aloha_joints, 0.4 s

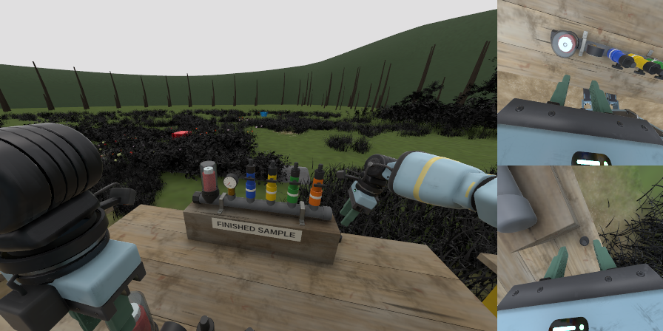R joints 133 31 -125 43 -45 73 116, 693 -339 116, 12 28 -95, 92 -40 0, 49. L joints 135 46 -74 131 117 -103 78, 337 177 239, 0 0 -100, -20 -98 0, 38. Torso joints 380. Base. Camera 217 0 501, 93 0 -37, 0 -100 0
[2.355, 0.811, -1.293, 2.291, 2.040, -1.790, 1.362, 0.35, 2.327, 0.542, -2.189, 0.754, -0.786, 1.272, 2.018, 0.44, 0.380, 0.000, 0.000, 0.000]

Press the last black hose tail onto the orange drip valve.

[2.354, 0.812, -1.293, 2.291, 2.040, -1.790, 1.362, 0.35, 2.275, 0.544, -2.191, 0.762, -0.797, 1.200, 2.042, 0.44, 0.380, 0.000, 0.000, 0.000]
